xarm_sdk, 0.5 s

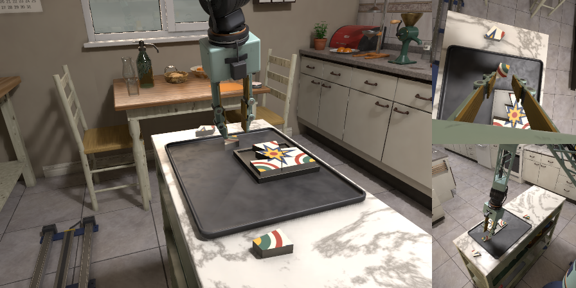R 709 195 75, 14 25 -96, 99 -1 14, 49. Camera 435 -531 365, 27 88 -40, 95 -31 -4
arm.set_servo_cartesian([709.4, 194.6, 75.4, 171.4, -14.7, 91.3])
arm.set_gripper_position(238)

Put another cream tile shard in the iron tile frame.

arm.set_servo_cartesian([713.3, 230.1, 70.6, 179.9, -25.4, 71.2])
